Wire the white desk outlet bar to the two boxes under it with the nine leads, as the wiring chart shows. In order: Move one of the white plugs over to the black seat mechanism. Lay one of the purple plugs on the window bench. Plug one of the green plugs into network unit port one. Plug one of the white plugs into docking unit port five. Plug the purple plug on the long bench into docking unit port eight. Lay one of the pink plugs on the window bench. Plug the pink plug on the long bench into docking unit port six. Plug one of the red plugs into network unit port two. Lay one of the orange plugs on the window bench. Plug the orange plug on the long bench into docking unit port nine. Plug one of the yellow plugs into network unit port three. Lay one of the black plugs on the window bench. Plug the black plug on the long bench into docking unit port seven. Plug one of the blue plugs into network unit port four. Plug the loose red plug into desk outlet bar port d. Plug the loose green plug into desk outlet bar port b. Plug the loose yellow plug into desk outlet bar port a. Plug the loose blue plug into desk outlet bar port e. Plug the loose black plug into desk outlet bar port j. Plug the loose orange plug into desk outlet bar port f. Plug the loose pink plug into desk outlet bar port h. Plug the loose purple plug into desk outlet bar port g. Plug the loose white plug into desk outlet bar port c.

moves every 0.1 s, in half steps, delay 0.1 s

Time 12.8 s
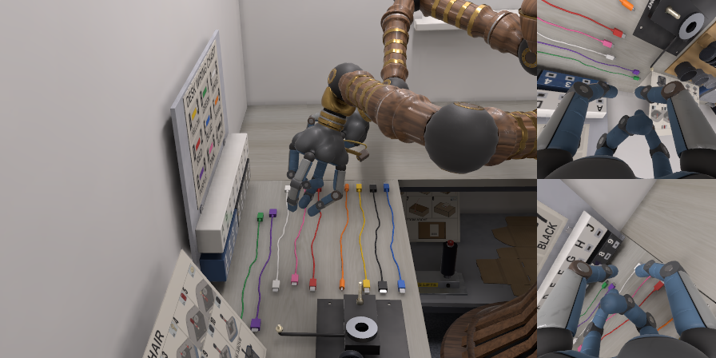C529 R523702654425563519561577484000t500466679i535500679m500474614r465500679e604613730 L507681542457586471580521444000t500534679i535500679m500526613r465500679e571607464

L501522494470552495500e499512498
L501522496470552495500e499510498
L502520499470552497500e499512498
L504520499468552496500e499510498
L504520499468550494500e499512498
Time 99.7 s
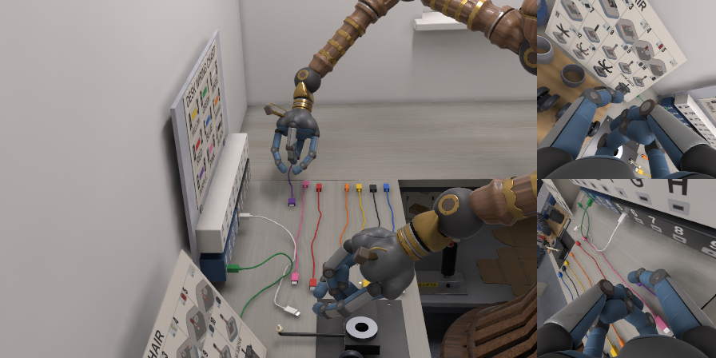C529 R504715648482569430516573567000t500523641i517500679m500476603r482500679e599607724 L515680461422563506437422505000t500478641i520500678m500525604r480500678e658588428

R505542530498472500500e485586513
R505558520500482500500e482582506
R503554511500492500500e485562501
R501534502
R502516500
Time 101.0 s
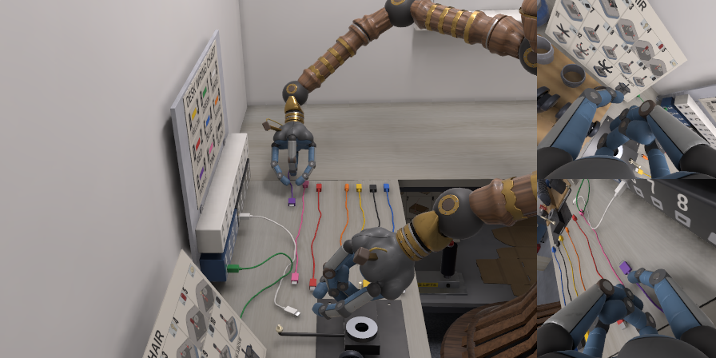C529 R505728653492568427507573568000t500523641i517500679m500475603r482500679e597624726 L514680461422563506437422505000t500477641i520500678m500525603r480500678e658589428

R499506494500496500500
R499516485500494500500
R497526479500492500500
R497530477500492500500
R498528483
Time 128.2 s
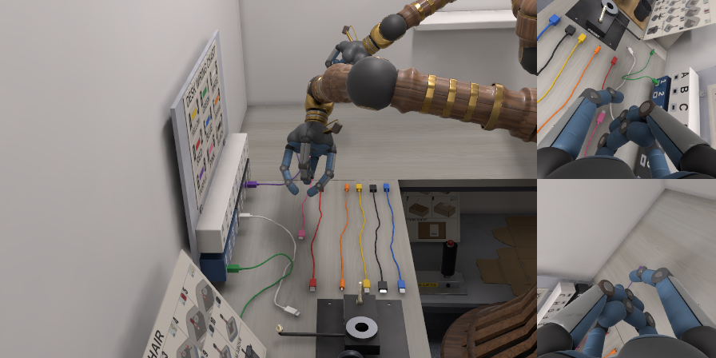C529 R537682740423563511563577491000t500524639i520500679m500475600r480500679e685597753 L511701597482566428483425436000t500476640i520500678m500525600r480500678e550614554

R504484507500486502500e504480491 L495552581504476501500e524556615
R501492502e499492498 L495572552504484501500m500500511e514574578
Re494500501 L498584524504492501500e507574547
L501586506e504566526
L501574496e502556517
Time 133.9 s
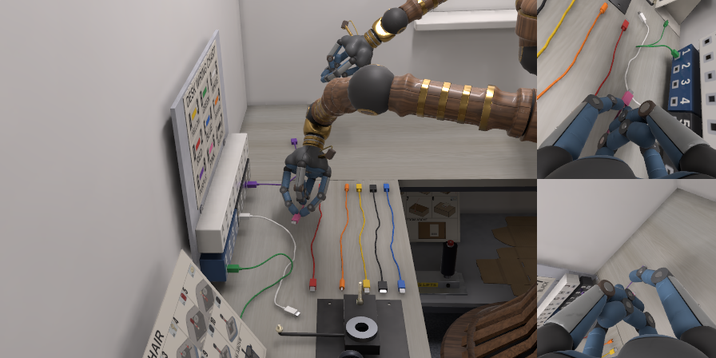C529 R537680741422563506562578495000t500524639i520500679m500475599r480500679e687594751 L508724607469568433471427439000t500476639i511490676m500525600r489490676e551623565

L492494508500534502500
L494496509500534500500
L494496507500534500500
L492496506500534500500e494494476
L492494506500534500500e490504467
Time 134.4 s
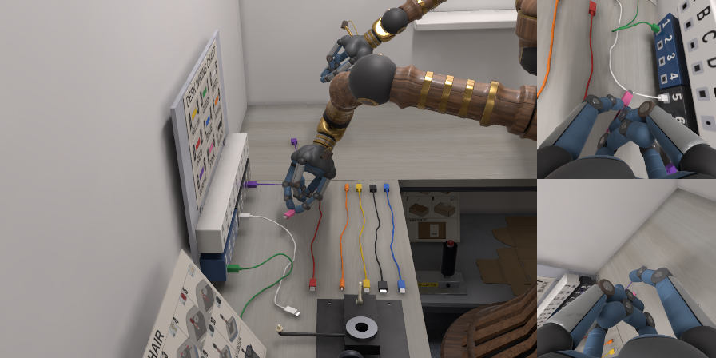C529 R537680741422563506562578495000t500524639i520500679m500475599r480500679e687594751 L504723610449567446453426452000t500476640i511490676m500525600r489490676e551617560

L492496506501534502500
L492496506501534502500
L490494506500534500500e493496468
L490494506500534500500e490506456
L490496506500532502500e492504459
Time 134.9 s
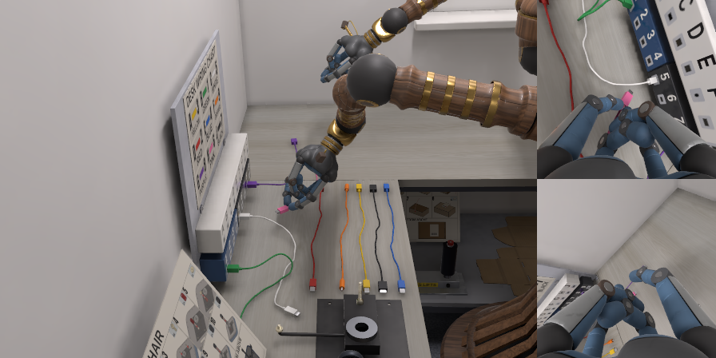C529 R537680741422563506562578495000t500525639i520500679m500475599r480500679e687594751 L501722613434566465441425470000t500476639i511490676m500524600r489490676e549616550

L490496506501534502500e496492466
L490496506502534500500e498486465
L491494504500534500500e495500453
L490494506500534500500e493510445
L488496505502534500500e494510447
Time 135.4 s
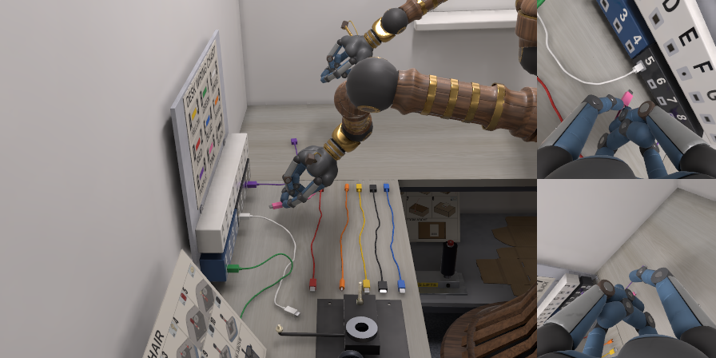C529 R537680741422563506562578495000t500524639i520500679m500475599r480500679e687594751 L498721616426566487435425490000t500476639i511490676m500524601r489490676e548614538

L483500504501530502500e498502458
L476504505501526502500e499500471
L468512505502518500500e498508483
L463516501502510500500
L465520500
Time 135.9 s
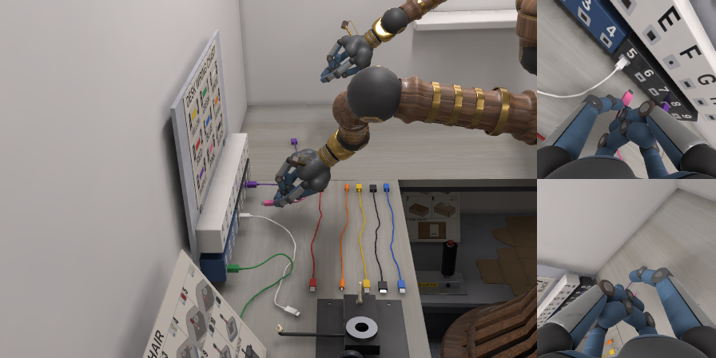C529 R537680741422563507562578495000t500525639i520500679m500475599r480500679e687594751 L491723618424565505435424504000t500476640i511490676m500525600r489490676e547615530

L469518501
L477512501
L486506499
hold
hold
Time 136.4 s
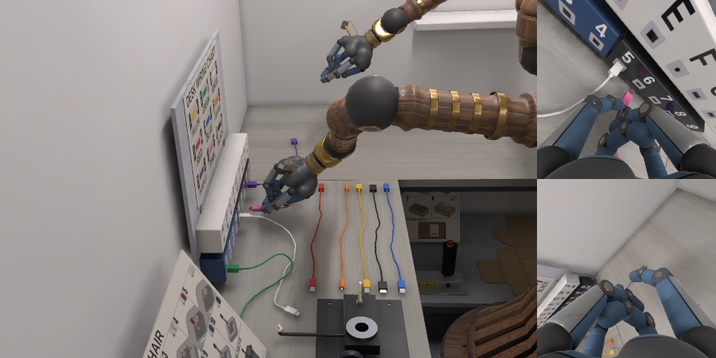C529 R537680741422563507563578495000t500524639i520500679m500475599r480500679e687594751 L484727619424565506435424505000t500476639i511490676m500525600r489490676e546619531

hold
hold
L500498498
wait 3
L500494500500500502500
L496490501499500504500
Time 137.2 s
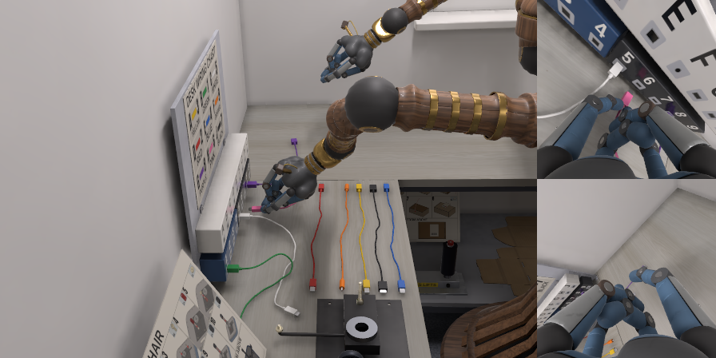C529 R537680741422563507563578495000t500524639i520500679m500475599r480500679e687594751 L484726619424565506435424505000t500476639i511490676m500525600r489490676e546619531

L493488502499500506500
L496488501497500505500
L498492500
hold
hold
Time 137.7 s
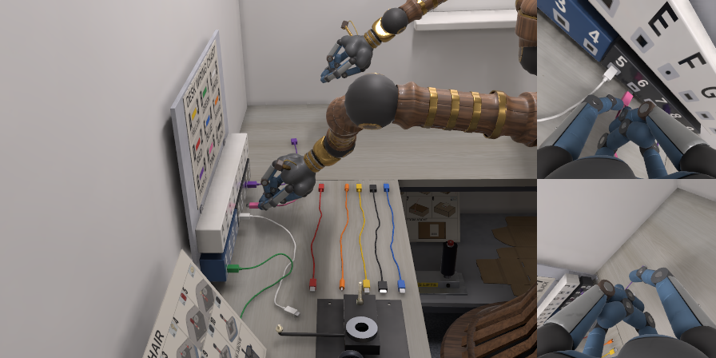C529 R537680741422563507563578495000t500525639i520500679m500475598r480500679e687594751 L482724620422562505438422506000t500476639i511490676m500525600r489490676e546618532

hold
hold
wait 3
L490496500
L479496501
L481496502
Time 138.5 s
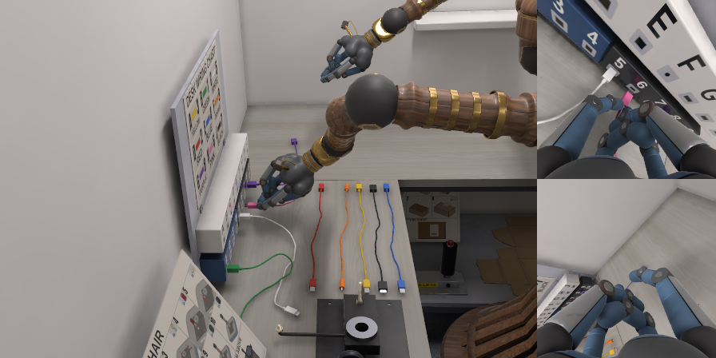C529 R537680741422563507562578495000t500525639i520500679m500475599r480500679e687594751 L480724620422562505438422506000t500476639i511490676m500525600r489490676e546619533

L487496501
L492496498500500500500
hold
hold
hold
hold
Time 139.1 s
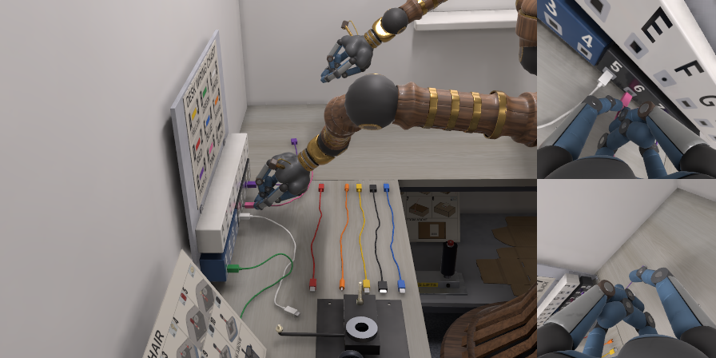C529 R537680741422563507562578495000t500524639i520500679m500475599r480500679e687594751 L479724620423563505437422506000t500476639i511488676m500525600r489488675e546619533

L492496498
L488494497
L482494498m500500511e501498506
L476492498
L474492498500500502500i480506487r520506487
L470492497r520507487
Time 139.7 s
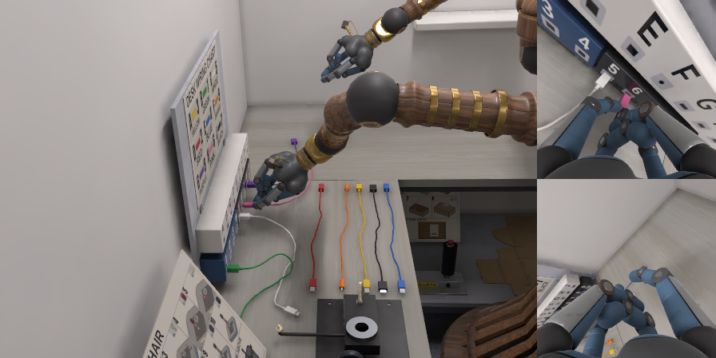C529 R538680741422563507562578495000t500525639i520500679m500475598r480500679e687594751 L477723621423564505437423507000t500476639i511483675m500524600r489484675e547617533

L468494496
L470496495
hold
hold
L485502494
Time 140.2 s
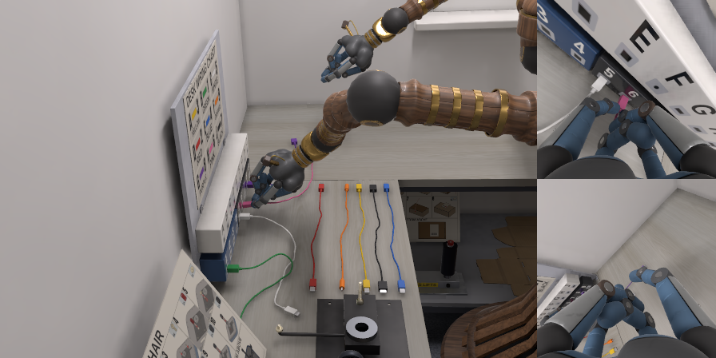C529 R538680741422563507562578495000t500525639i520500679m500475599r480500679e687594751 L475722621424564505436423507000t500476639i511481674m500525600r489482675e547617533

L495506495
L501508494
L506508493
L503504495
hold
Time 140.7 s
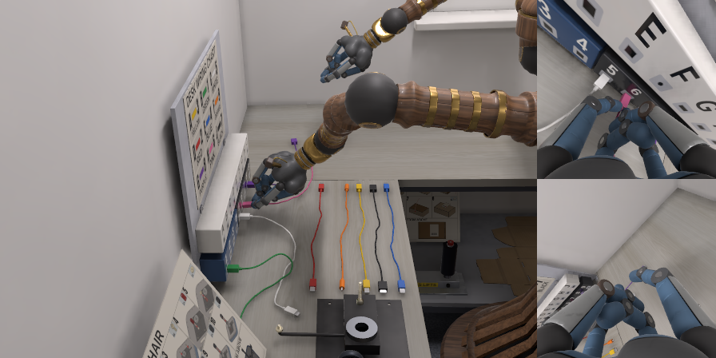C529 R537680741422563507563578495000t500525639i520500679m500475598r480500679e687594751 L477724621423563505437423507000t500476639i511488675m500525599r489488676e546618533

hold
Li480503487
Li502501498r498501498
Li511500501r489500501
Li511500501r489500501
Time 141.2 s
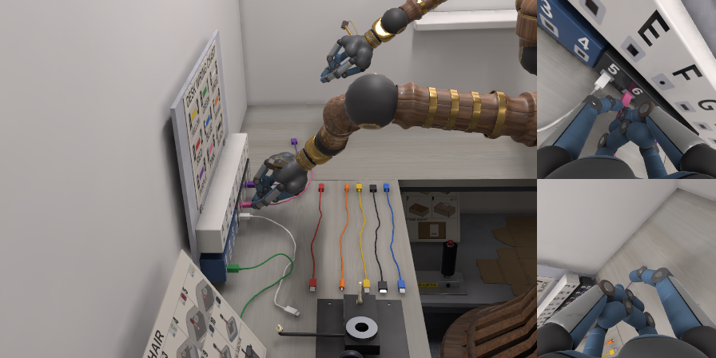C529 R537680741422563507562578495000t500525639i520500679m500475598r480500679e687594751 L477724621422563505437422506000t500476639i511488674m500524600r488489675e546619533

Li511500500r489500500
Li503504501r496504501
Li498507502r502507502
Li494508502r506508502
Li496507502r505506502
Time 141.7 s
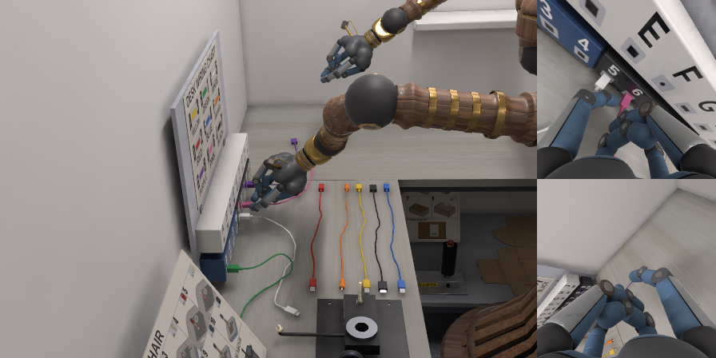C529 R537680741422563507562578495000t500524638i520500679m500475599r480500679e687594751 L477724620422563505438422507000t500476639i521494677m500525598r478494677e546619533

Lr503504502
hold
Li499501501
Lr501501500
hold
hold
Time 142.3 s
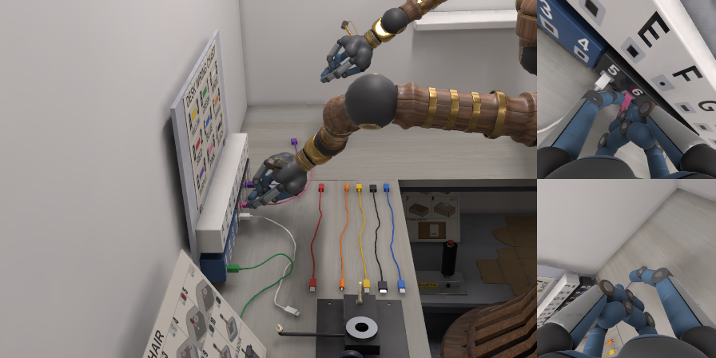C529 R537680741422563507563578495000t500525639i520500679m500475598r480500679e687594751 L477724621422563505438422507000t500475639i517499679m500525599r483500679e546619533

L507488498
L515478497
L528466496
L539458493e502492476
L552458488e502494467
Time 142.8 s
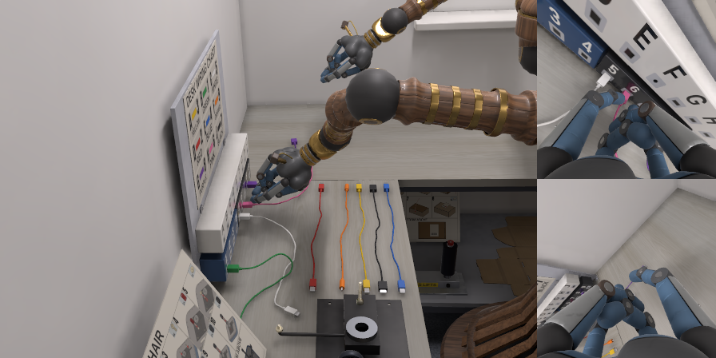C529 R537680741422563506562578495000t500525639i520500679m500475598r480500679e687594751 L484716620422563505438422507000t500476639i517499679m500525599r483500679e547615530

L559464477
L556464464
L550464448
L537468433e509494430
L525470422e511502412
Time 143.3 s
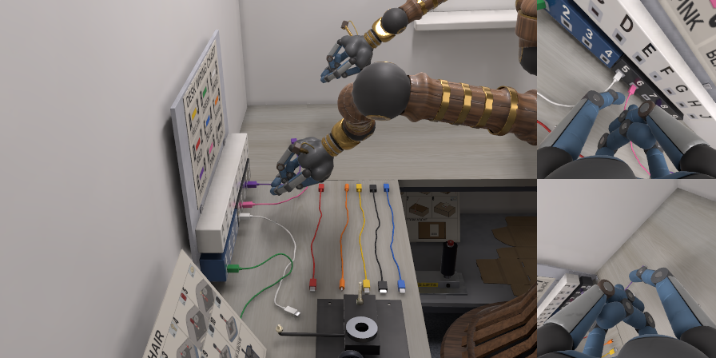C529 R537680741422563506562578495000t500525639i520500679m500475598r480500679e687594751 L496707609422562505438422507000t500475639i517499679m500525599r483500679e549609516

L518476408500498500500e519486412
L514476400500498500500e526490401
L514476399e531506388
R501498496 L513476396
R500502484500504500500 L512478402502498500500
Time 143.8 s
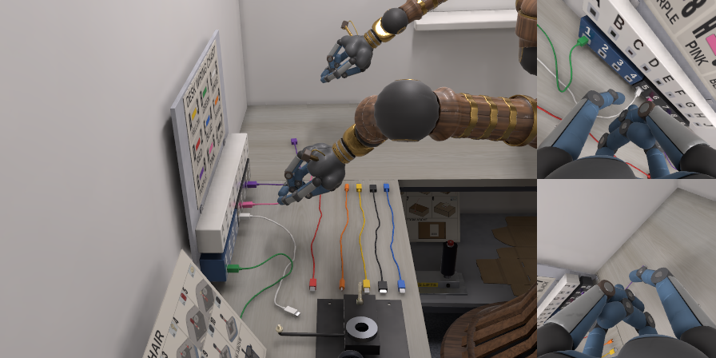C529 R537680741422563506562578495000t500525639i520500679m500475598r480500679e687594751 L500701582422563504438422506000t500476639i517499679m500525599r483500679e558606488

R499508471500512498500 L511482412e544510406
R496518450500522498500 L510484418e545518410
R493522426500532498500 L510484418e549496424
R492524416500538500500 L509484420500498500500e551482434
R491526411500540500500 L511484420e555504427
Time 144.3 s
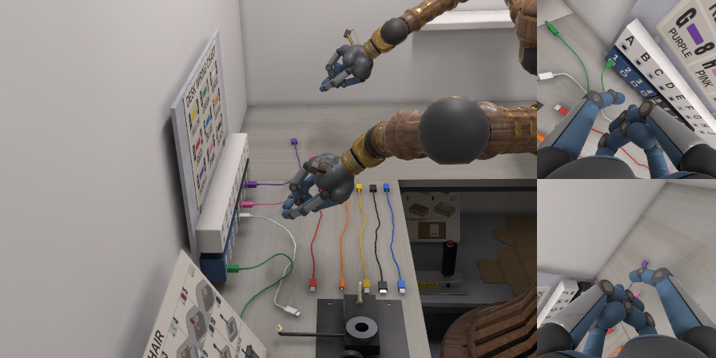C529 R536685727426564523561577480000t500525638i520500679m500475598r480500679e676611758 L502696560422563504437422505000t500475639i517499679m500525598r483500679e571605465

R489526411500540498500 L511484420e561522418
R489526409500540498500 L510484418
R491528409500540498500 L512486418
R491530411501540496500 L511484420
R488528413501540496500 L511482422502498500500e575514436
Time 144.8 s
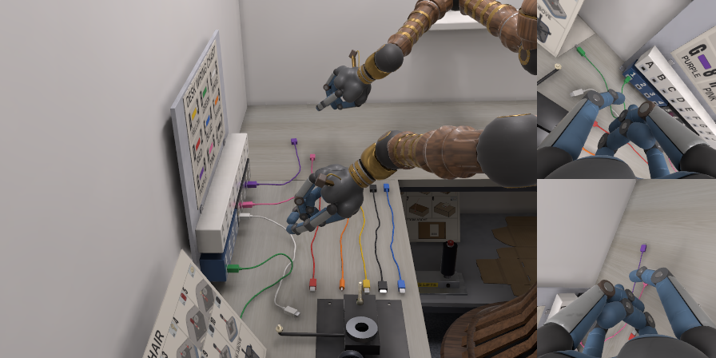C529 R533693704440565547550576459000t500525639i520500679m500475598r480500679e636623752 L505692538422563504437422505000t500476639i517499679m500525599r483500679e590604446

R488528413500542498500 L511482422e580522435
R489528411500542498500 L512484418e580504450
R491530411501540496500e359512396 L511484420
R490530413501540496500e368470381 L511482422
R488526415500540498500e385456373 L511482422e579498464
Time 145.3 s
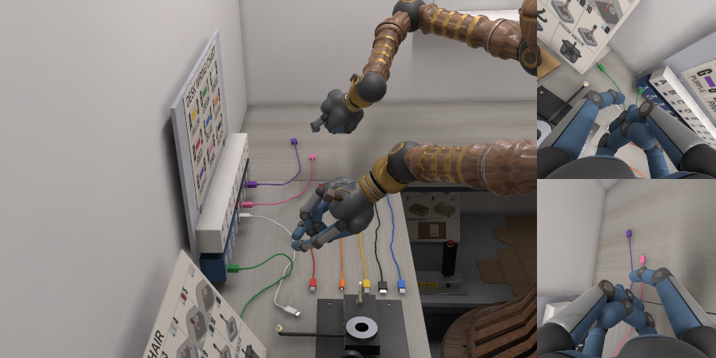C529 R530702681462566565533575443000t500525638i520500679m500475598r480500679e597627727 L507688516422563503437422503000t500475639i517499679m500525598r483500679e613603432

R488526415498540500500e402458371 L511482422e579520462
R489528417496540499500e416464371 L513484423500498500500e575512471
R489528419497538497500e428468371 L513482423e572486485
R488528421497538497500e441472370 L512482425
R488534421496538499500e450480368 L512482425
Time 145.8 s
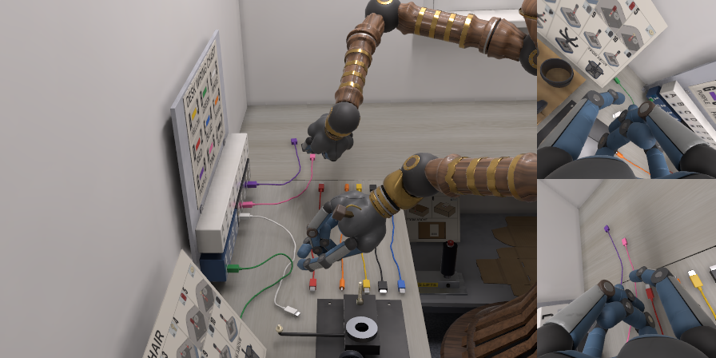C529 R527710658489567574510574434000t500525639i520500679m500475598r480500679e575617692 L509684494422563503437422503000t500475639i517499679m500525599r483500679e635601426

R489540425498536501500e459496379 L512482425502500500500
R492556440498528501500e469528408 L510484433
R493572459496520501500e477560443 L509486445
R498564481496510499500e485556470 L505488462500498500500e522492501
R501542496 L505492481e511506497
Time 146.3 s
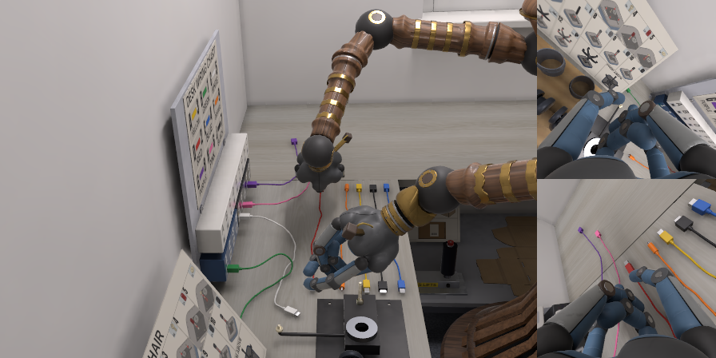C529 R525725644507568573494574433000t500525638i520500679m500475598r480500679e567625670 L511681477422563503437422502000t500476638i517499679m500525599r483500679e649595426

R502518500 L504494491e503510497
Le497506497
R504498501500500502500
hold
R501500502
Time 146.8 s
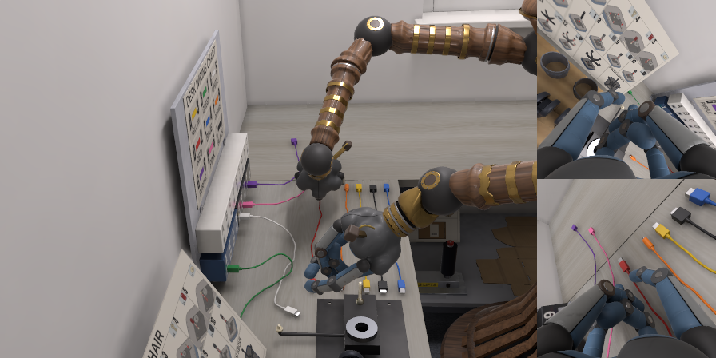C529 R526728644507568573493573432000t500525639i520500679m500474598r480500679e567627670 L512680476422563503437422502000t500475639i517499679m500525599r483500679e650596426

L501498502
hold
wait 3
R501498504 L503498503
R502500507 L503496505
R503500505 L503496505
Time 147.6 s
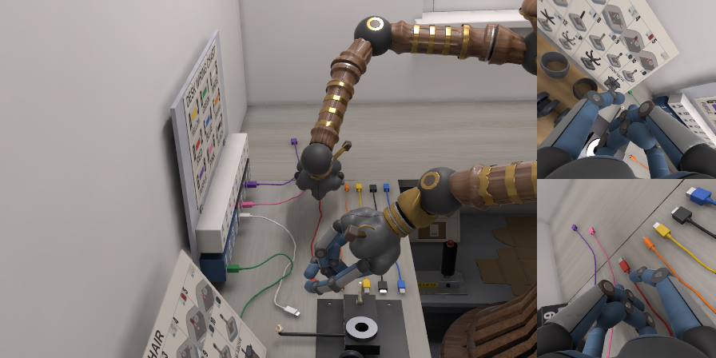C529 R525728644507568573493573432000t500525639i520500679m500475598r480500679e567626670 L511680476422563503437422502000t500475639i517499679m500525599r483500679e650596425

hold
hold
R502506509
R504514519500502500500
R506522528498504500500
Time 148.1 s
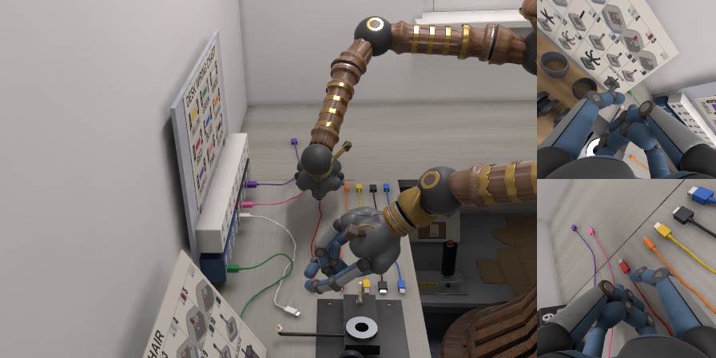C529 R526730646507568573493573432000t500525638i520500679m500475598r480500679e567628672 L512680476422563503437422502000t500476638i517499679m500525599r483500679e650596426

R505526530498504500500
R505526524
R505524514
R504518509
R502514509
